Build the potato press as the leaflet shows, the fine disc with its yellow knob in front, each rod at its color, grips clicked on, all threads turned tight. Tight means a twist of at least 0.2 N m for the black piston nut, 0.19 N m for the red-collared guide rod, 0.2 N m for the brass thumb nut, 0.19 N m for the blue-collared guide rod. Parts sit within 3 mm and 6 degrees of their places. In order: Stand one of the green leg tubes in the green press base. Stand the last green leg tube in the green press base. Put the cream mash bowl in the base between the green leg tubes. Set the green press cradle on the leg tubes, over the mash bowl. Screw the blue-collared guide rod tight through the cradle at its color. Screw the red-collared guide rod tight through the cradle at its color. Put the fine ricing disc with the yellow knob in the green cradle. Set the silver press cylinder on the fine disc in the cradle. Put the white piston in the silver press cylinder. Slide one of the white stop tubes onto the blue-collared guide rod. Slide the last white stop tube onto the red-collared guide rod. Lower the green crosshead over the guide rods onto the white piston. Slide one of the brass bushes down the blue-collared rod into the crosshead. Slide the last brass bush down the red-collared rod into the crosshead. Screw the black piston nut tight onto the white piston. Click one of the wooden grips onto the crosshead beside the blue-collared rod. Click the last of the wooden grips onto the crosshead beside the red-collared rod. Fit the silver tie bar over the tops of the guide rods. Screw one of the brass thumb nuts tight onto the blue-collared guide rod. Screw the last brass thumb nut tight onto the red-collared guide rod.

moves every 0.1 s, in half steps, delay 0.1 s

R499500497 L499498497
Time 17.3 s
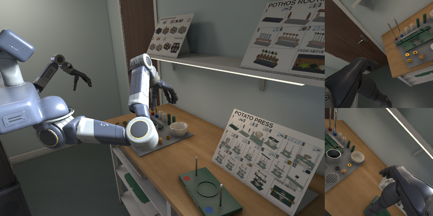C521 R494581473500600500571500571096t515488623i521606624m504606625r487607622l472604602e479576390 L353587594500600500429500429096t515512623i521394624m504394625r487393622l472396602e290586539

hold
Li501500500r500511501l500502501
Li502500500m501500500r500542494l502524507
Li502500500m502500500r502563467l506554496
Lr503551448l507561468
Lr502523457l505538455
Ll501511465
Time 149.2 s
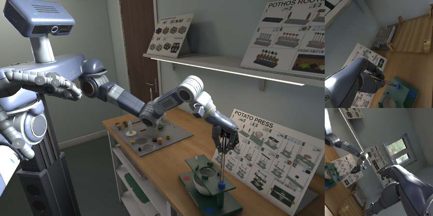C521 R452533326570571511548442566096t515488623i521606624m504606625r487607622l472604602e397585305 L546597397499600500400499505004t517462625i524448626m506439626r490460565l479461558e483587457

L499496504501404498500t500487496i498503498m500505498r500499498l500499498
L498498506501484498500t502480493i498505497m500508496r500500497l501500497
L498502508500568500500t502484494r500500497l501500497e510538554
L499502510498606499500t502483493i499506497m500509496r500500497l501500497
L499502508498616499500i499504498r500500497
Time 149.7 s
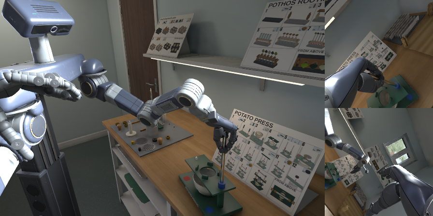C521 R451532326570571511548442566096t515488623i521606624m504606625r487607622l472604602e398585305 L546597397499600501400499500000t517459624i523450624m506439625r490460562l479461556e482586454

L500500506500618500500l500500498
L501500504498618499500t499485493r500499497l500500498
L501500503498616499500
L501500503496612499500
L501498503494576498500t499484494r500499498l500499499
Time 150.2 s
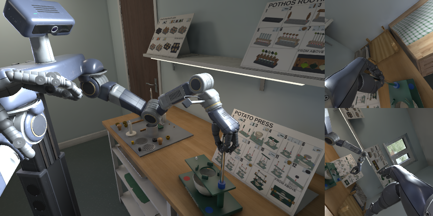C521 R452532326570571511548442566096t515488623i521606624m504606625r487607622l472604602e398585305 L546597398499600502453498588000t517459624i523450624m506440625r490459558l479461553e485584464

L500498500496530499500
hold
Lr499499499l500499499
L500498500497498497500t499486495i499504499m500506498
L501498498499464497500t499494498i499502499m500503499r500499500
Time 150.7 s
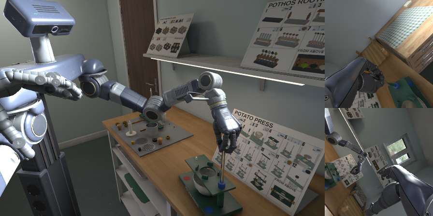C521 R452532326570571511548442566096t515488623i521606624m504606625r487607622l472604602e398585305 L546597399500600501464499593000t517459624i523450624m506440625r490458556l478459551e486583464

L501498498500420500500t500501500i500499500m500499500r501501500l500501501
L501498498498394499500t500502500i500498500m500498500
L501498498499386497500t499501500i501496501m500500501r500502505l501501504
L502496501499384497500t499496499m500502499r499501509l501501507e495490458
L501496503501384498500t500489497i500500501m500506498r499500506l501500505
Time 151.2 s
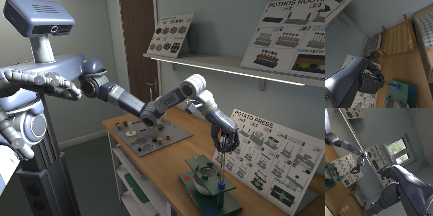C521 R452533326570571511548442566096t515488623i521606624m504606625r487607622l472604602e397585305 L546597397499600500403499525004t515462624i523448624m506438626r490460561l479461556e483588458

L501496503501386498500t502482493i498505498m499509496r500499500l500499500
L501496503501388498500t502482493i498506498l501500497
L501496504501446498500t503482493r500500497l501500498
L499498508501538498500t503488496i500502499m500506498r500500497l500499498
L499500510498596499500t503486495i500503499m500507497l500500498e512550573
